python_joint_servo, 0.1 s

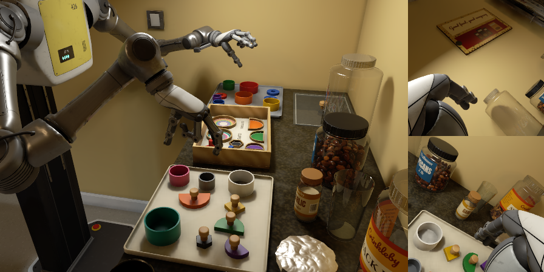R joints 32 51 -26 128 35 -98 59, 599 -295 184, 0 0 -100, 99 -14 0, 104, tips 9 -10 133, 26 112 135, 6 113 135, -11 43 71. L joints 6 54 -8 121 50 -17 -3, 647 327 232, 74 -32 -59, -45 42 -79, 104, tips 9 10 133, 26 -112 135, 6 -113 135, -11 -43 71. Torso joints 864. Base. Camera 783 -948 573, -20 85 -48, 97 22 -1
right.servo_j([0.550, 0.894, -0.456, 2.242, 0.607, -1.716, 1.032])
right.gripper.move(0.104)
right.move_thumb(0.009, -0.010, 0.133)
right.move_index(0.026, 0.112, 0.135)
right.move_middle(0.006, 0.113, 0.135)
right.move_ring(-0.011, 0.043, 0.071)
left.servo_j([0.097, 0.934, -0.141, 2.114, 0.880, -0.292, -0.049])
left.gripper.move(0.104)
left.move_thumb(0.009, 0.010, 0.133)
left.move_index(0.026, -0.112, 0.135)
left.move_middle(0.006, -0.113, 0.135)
left.move_ring(-0.011, -0.043, 0.071)
torso.move(0.864)
base.move(0.000, 0.000, 0.000)

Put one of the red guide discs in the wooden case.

right.servo_j([0.551, 0.895, -0.455, 2.244, 0.609, -1.720, 1.032])
right.move_middle(0.007, 0.113, 0.135)
right.move_ring(-0.011, 0.043, 0.072)
left.servo_j([0.131, 0.936, -0.060, 2.099, 0.983, -0.591, -0.106])
left.move_ring(-0.011, -0.043, 0.072)
torso.move(0.863)
